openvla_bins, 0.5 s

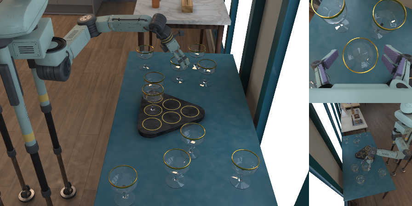R 131 -219 1653, 47 58 67, 37 56 -74, 114. Base. Camera 933, 1 -80 -60

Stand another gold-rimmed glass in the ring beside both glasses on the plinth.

128 138 135 128 127 128 183 128 128 128
